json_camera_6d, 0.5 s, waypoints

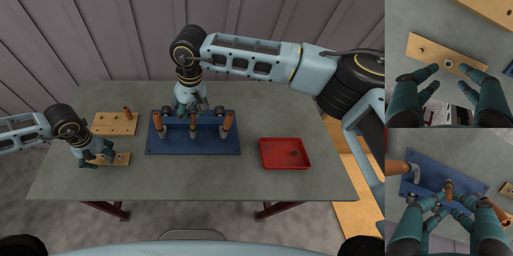R -6 -47 567, 0 55 84, -91 35 -23, 9, tips 19 -12 131, 19 13 131, -19 11 131, -19 -10 131. L -310 105 627, 0 55 84, 92 -32 21, 34, tips 19 25 131, 19 -25 131, -19 -25 131, -19 25 131. Base. Head 0 57. Camera 632, 0 -55 -84
{"right": {"position": [-0.006, -0.047, 0.567], "rotation": [0.415, 0.759, -0.501, -0.910, 0.347, -0.227], "gripper": 0.009, "thumb": [0.019, -0.012, 0.131], "index": [0.019, 0.013, 0.131], "middle": [-0.019, 0.011, 0.131], "ring": [-0.019, -0.010, 0.131]}, "left": {"position": [-0.310, 0.105, 0.627], "rotation": [-0.384, -0.774, 0.504, 0.923, -0.320, 0.211], "gripper": 0.034, "thumb": [0.019, 0.025, 0.131], "index": [0.019, -0.025, 0.131], "middle": [-0.019, -0.025, 0.131], "ring": [-0.019, 0.025, 0.131]}, "base": [0.000, 0.000, 0.000], "head": [0.003, 0.990]}

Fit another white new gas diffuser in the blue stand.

{"right": {"position": [-0.016, -0.035, 0.559], "rotation": [0.988, 0.132, -0.085, -0.157, 0.824, -0.544], "gripper": 0.000, "thumb": [0.019, 0.013, 0.115], "index": [0.019, -0.026, 0.103], "middle": [-0.019, -0.025, 0.104], "ring": [-0.019, 0.027, 0.103]}, "left": {"position": [-0.310, 0.105, 0.626], "rotation": [-0.384, -0.774, 0.504, 0.923, -0.320, 0.211], "gripper": 0.034, "thumb": [0.019, 0.025, 0.131], "index": [0.019, -0.025, 0.131], "middle": [-0.019, -0.025, 0.132], "ring": [-0.019, 0.025, 0.131]}, "base": [0.000, 0.000, 0.000], "head": [0.004, 0.990]}
